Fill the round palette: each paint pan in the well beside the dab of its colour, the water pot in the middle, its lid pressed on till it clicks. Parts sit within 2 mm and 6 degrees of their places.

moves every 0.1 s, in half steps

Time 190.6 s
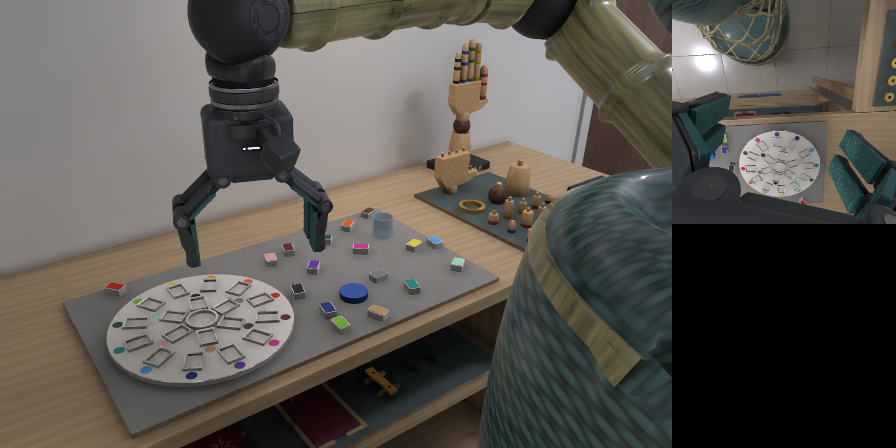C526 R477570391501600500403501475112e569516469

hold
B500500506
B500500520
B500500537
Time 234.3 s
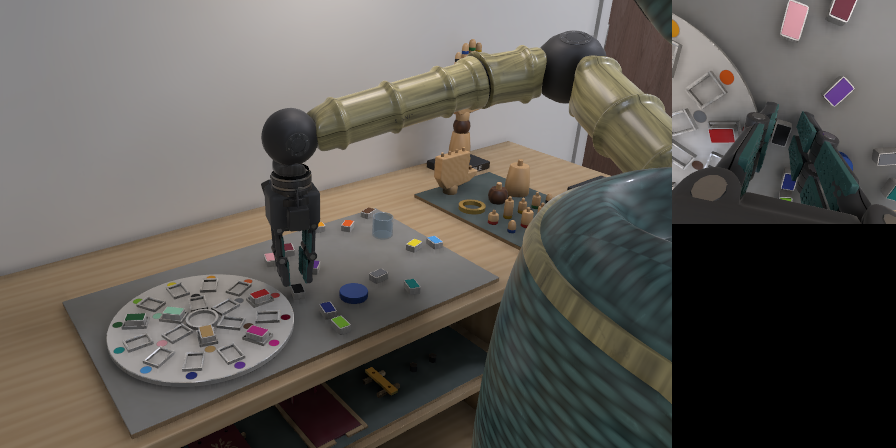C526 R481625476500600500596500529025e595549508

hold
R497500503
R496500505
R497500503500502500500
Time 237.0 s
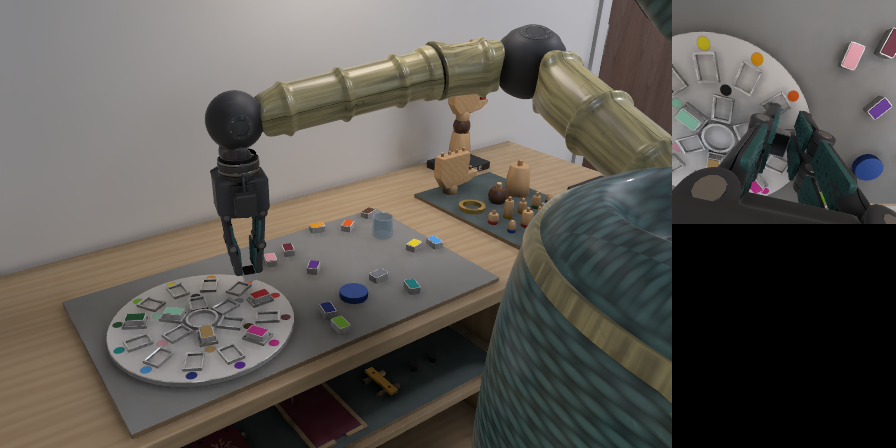C526 R461618471501600499595500530020e577546503

R404502473502496501500e411514469
R416512475e423522472
R436524482499498502500e440520477
R458530488
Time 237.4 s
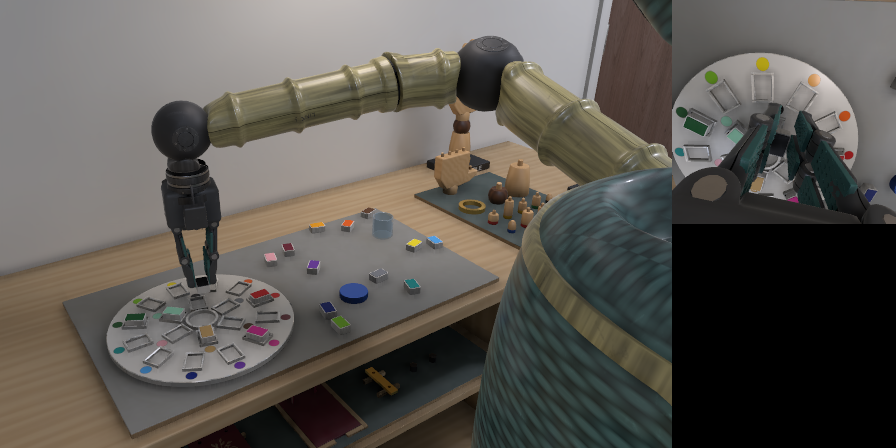C526 R442621466501600500594499533020e559549496

R479522492501498502500
hold
hold
hold
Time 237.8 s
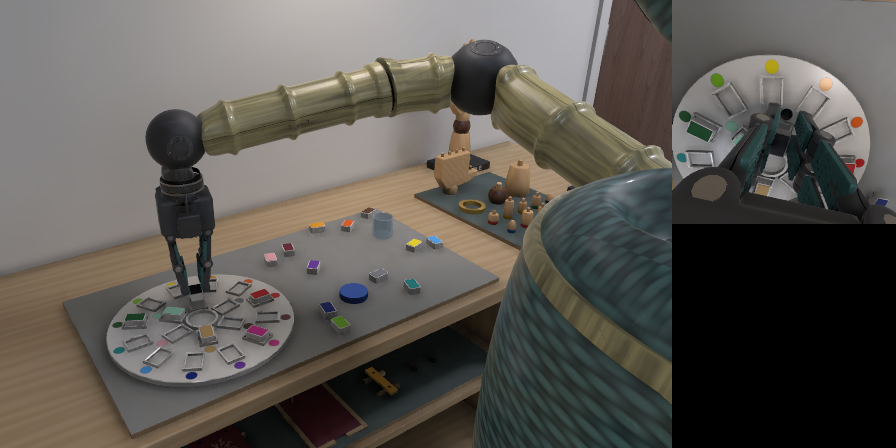C526 R440623465500600500594500533020e556550496

R501500502
hold
hold
R500500500
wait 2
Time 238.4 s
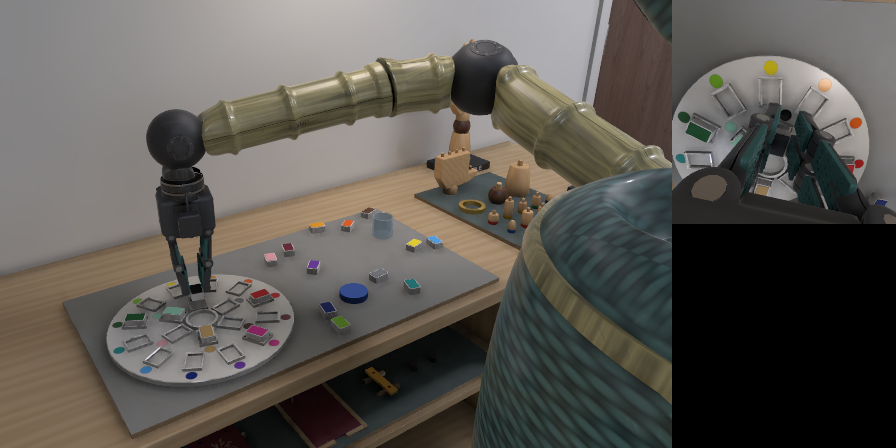C526 R440623466500600500594500533020e556550496

R500508500
R500518500
R501522498
R502520499
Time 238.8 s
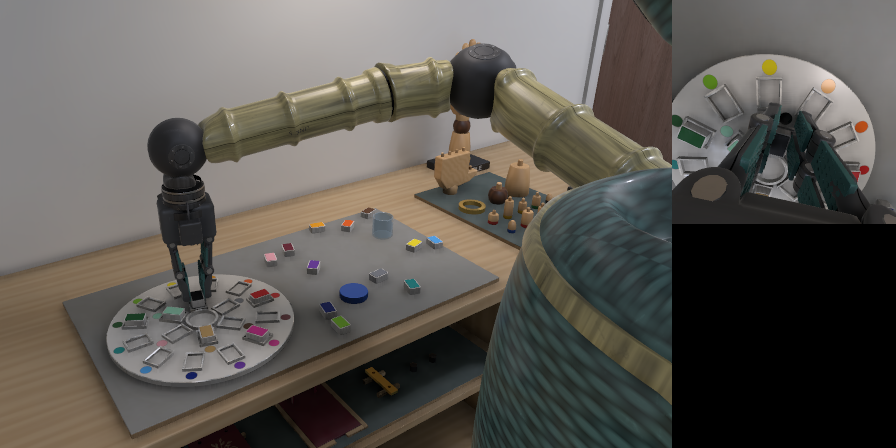C526 R441627465500600500594500533020e556552496

R502512501
hold
hold
R500502500500500500510
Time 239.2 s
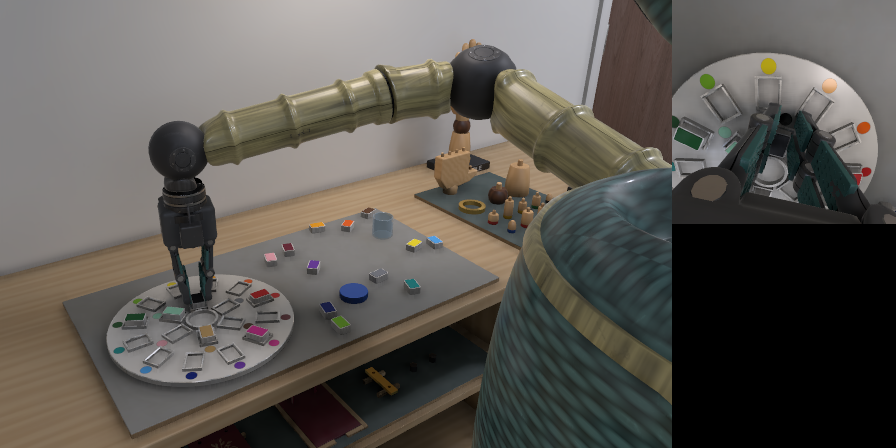C526 R441627465500600500594500533020e556553496

R500498500500500500505
R500490500
R501478502
R514470516500506500500
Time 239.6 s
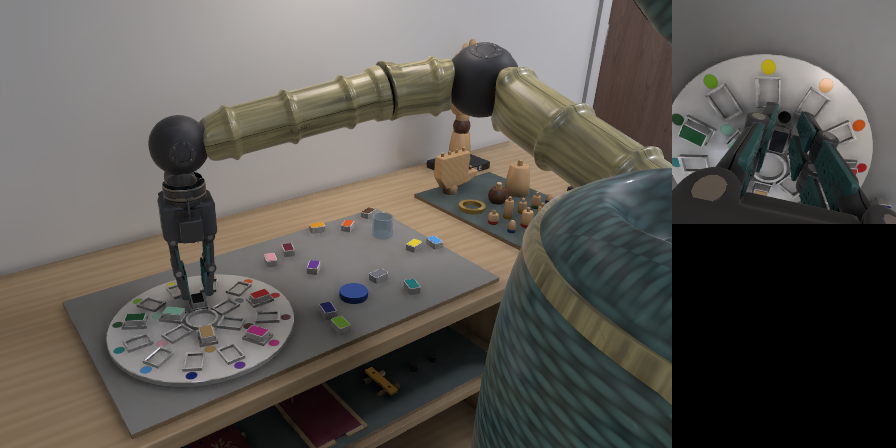C526 R441624466500600500594500533025e557551496

R530470533500512500507
R551478556500516500500
R569490573500520500500
R575500581500522500500e584504536
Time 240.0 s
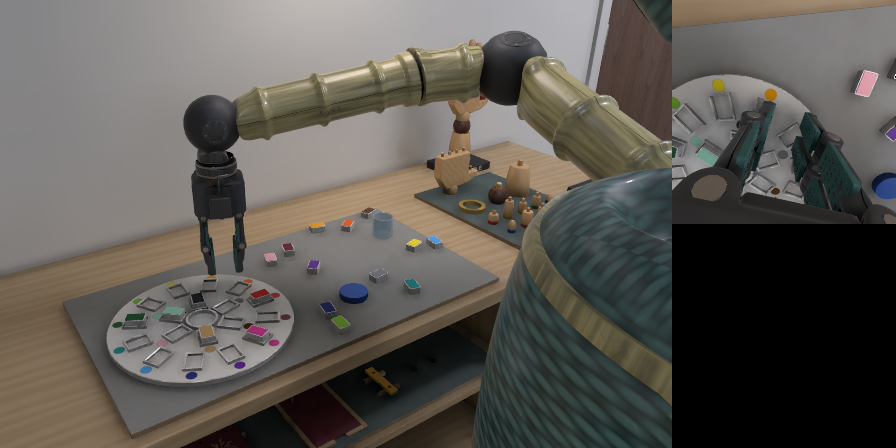C526 R451621477500600500598500522032e569548501

R573502580500522500500
R573502580500520500500
R576500583501520498500
R578500584501522498500
